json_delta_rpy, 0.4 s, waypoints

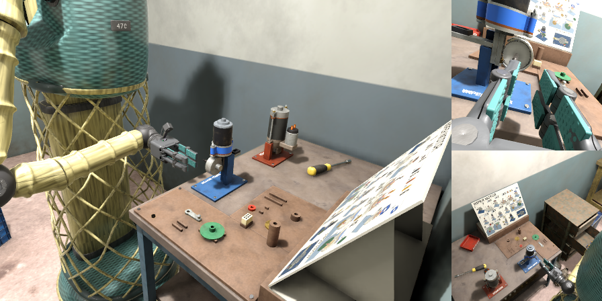R 408 70 62, 100 1 -4, 1 -100 -1, 29. Base. Camera 1003 -466 490, -57 69 -43, 75 66 6

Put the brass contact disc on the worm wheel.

{"arm": {"position": {"x": 67.7, "y": -68.9, "z": 12.3}, "rotation": {"roll": 3.6, "pitch": 19.6, "yaw": -1.2}, "grip": 0.42}}
